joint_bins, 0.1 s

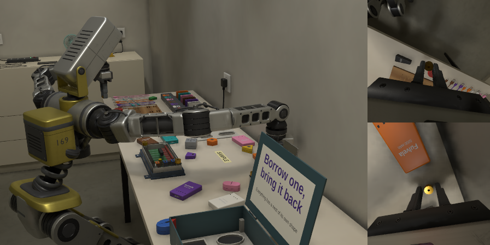R joints 116 69 -123 55 -78 88 -62, 433 -598 813, 0 0 -100, 71 -70 0, 33. L joints 109 67 -87 94 100 -110 13, 422 374 920, 0 0 -100, 28 96 0, 20. Torso joints 230. Base. Camera -747 -1374 1430, 66 68 -30, 71 -70 -3

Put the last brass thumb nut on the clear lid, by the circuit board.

128 128 128 128 128 128 128 0 128 128 128 128 128 128 128 0 128 128 128 128
